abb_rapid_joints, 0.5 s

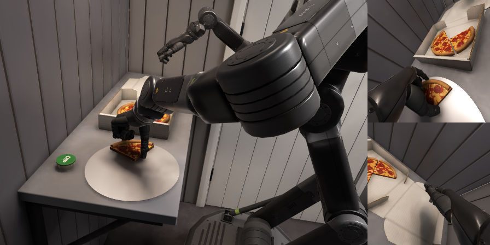R joints 15 22 -12 114 21 -85 11, 456 -211 922, 0 0 -100, 98 18 0, 0, tips 65 96 80, 23 80 105, 5 84 111, -13 78 106, -32 69 91. L joints 45 61 -81 105 37 -33 35, 419 244 822, 1 -1 -100, -88 48 -1, 49, tips 15 -2 124, 16 -89 126, 6 -43 71, -10 -40 63, -21 -39 57. Torso joints 385. Base. Camera 161 826 1248, 19 -86 -47, -96 -27 12
T_ROB_R: MoveAbsJ [14.6,21.8,-12.4,114.1,20.8,-85.0,10.6], vmax, fine, tool0;
T_ROB_R: g_MoveTo 0.0;
T_ROB_R: Set_thumb [64.6,95.9,79.9];
T_ROB_R: Set_index [23.0,80.2,104.7];
T_ROB_R: Set_middle [4.5,84.2,111.0];
T_ROB_R: Set_ring [-13.0,78.2,106.1];
T_ROB_R: Set_little [-31.9,68.8,91.1];
T_ROB_L: MoveAbsJ [45.5,61.3,-81.4,105.0,37.4,-32.5,35.3], vmax, fine, tool0;
T_ROB_L: g_MoveTo 49.0;
T_ROB_L: Set_thumb [15.2,-2.3,124.3];
T_ROB_L: Set_index [15.6,-89.1,125.7];
T_ROB_L: Set_middle [6.1,-43.4,71.0];
T_ROB_L: Set_ring [-10.1,-40.4,63.0];
T_ROB_L: Set_little [-21.0,-39.1,56.8];
Set_torso [385.3];
Set_base [0.0,0.0,0.0];

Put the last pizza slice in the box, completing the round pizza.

T_ROB_R: MoveAbsJ [14.7,21.9,-12.4,114.1,20.9,-85.1,10.6], vmax, fine, tool0;
T_ROB_R: Set_thumb [64.0,96.0,79.3];
T_ROB_R: Set_index [23.1,80.7,105.3];
T_ROB_R: Set_ring [-12.9,78.1,106.0];
T_ROB_R: Set_little [-32.2,69.5,91.7];
T_ROB_L: MoveAbsJ [57.9,60.4,-85.0,110.6,52.4,-38.3,22.7], vmax, fine, tool0;
T_ROB_L: g_MoveTo 33.4;
T_ROB_L: Set_thumb [15.5,-6.7,124.6];
T_ROB_L: Set_index [15.3,-84.3,125.9];
T_ROB_L: Set_middle [6.1,-43.5,68.8];
T_ROB_L: Set_ring [-10.1,-40.9,60.8];
T_ROB_L: Set_little [-21.0,-40.1,55.5];
Set_base [0.1,0.0,0.0];
